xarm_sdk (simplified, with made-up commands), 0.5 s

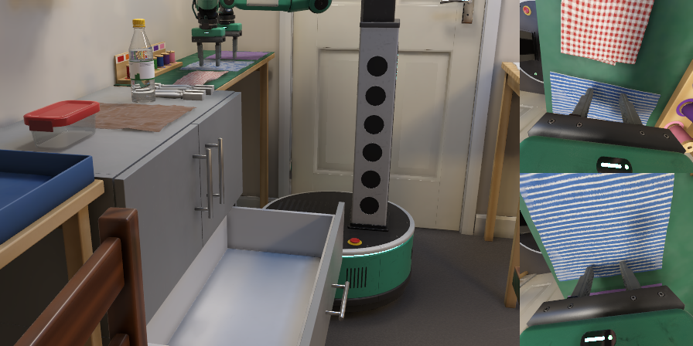R 459 -199 827, 0 0 -100, 100 0 0, 50. L 466 6 827, -1 0 -100, 100 1 -1, 50. Base. Camera -172 2040 1127, 21 -92 -32, -98 -22 0
right.set_servo_cartesian([459.4, -198.8, 827.4, 179.9, -0.1, 90.0])
right.set_gripper_position(385)
left.set_servo_cartesian([466.3, 6.5, 826.8, -179.5, 0.0, 90.6])
left.set_gripper_position(385)
base.move(0.0, 0.0, 0.0)

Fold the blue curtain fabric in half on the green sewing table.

right.set_servo_cartesian([459.0, -198.7, 820.0, 179.8, -0.1, 90.0])
left.set_servo_cartesian([467.0, 5.3, 818.5, -179.4, -0.1, 90.6])
